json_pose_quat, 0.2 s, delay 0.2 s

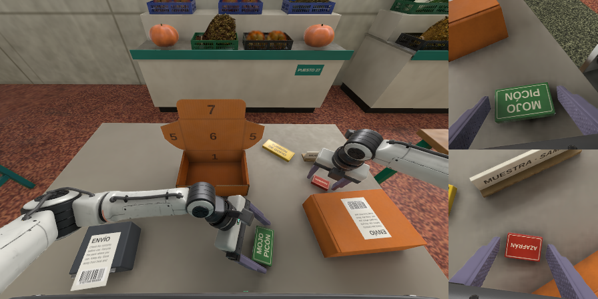R 467 -376 24, 19 -14 -97, -57 -82 1, 79. L 254 -115 25, -19 -64 -74, -96 28 0, 114. Base. Head 0 48. Camera 149 0 555, 67 0 -74, 0 -100 0
{"right": {"position": [0.467, -0.376, 0.024], "rotation": [0.038, 0.947, -0.298, 0.113], "gripper": 0.079}, "left": {"position": [0.254, -0.115, 0.025], "rotation": [0.287, 0.561, -0.747, 0.214], "gripper": 0.114}, "base": [0.000, 0.000, 0.000], "head": [0.001, 0.836]}

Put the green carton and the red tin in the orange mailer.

{"right": {"position": [0.469, -0.377, 0.017], "rotation": [0.037, 0.947, -0.296, 0.117], "gripper": 0.074}, "left": {"position": [0.253, -0.119, 0.019], "rotation": [0.286, 0.564, -0.744, 0.214], "gripper": 0.110}}
